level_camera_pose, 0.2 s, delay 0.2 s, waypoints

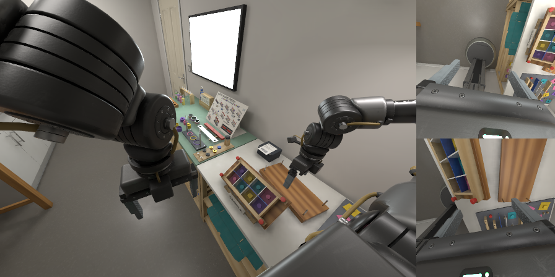R 349 458 345, 0 100 0, 85 0 53, 110. L -90 300 164, 0 100 0, 91 0 40, 110. Base. Camera 1584, 0 60 80, 100 0 0
R587615336500600500585500553110 L477575291500600500591500540110 B500500500

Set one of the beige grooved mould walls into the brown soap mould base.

R590625331500600500585500553070 L478575291
